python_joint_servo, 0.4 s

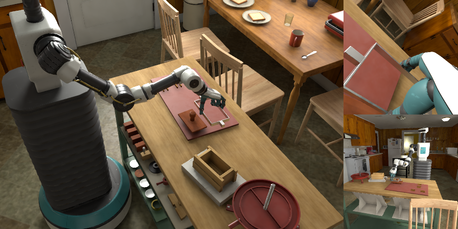R joints 39 10 68 1 -68 -6, 638 -354 105, 0 -19 -98, 100 -3 0, 93, tips 15 -6 124, 24 103 125, 7 100 126, -10 42 56, -22 41 51. Torso joints 382. Base. Camera -68 -1368 1244, 32 65 -69, 90 -44 1
arm.servo_j([0.686, 0.179, 1.181, 0.010, -1.191, -0.099])
arm.gripper.move(0.093)
arm.move_thumb(0.015, -0.006, 0.124)
arm.move_index(0.024, 0.103, 0.125)
arm.move_middle(0.007, 0.100, 0.126)
arm.move_ring(-0.010, 0.042, 0.056)
arm.move_little(-0.022, 0.041, 0.051)
torso.move(0.382)
base.move(0.000, 0.000, 0.000)

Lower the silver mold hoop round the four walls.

arm.servo_j([0.590, 0.434, 1.348, 0.325, -1.273, -0.218])
arm.gripper.move(0.078)
arm.move_thumb(0.015, 0.005, 0.126)
arm.move_index(0.024, 0.097, 0.127)
arm.move_middle(0.007, 0.093, 0.125)
arm.move_little(-0.021, 0.041, 0.051)
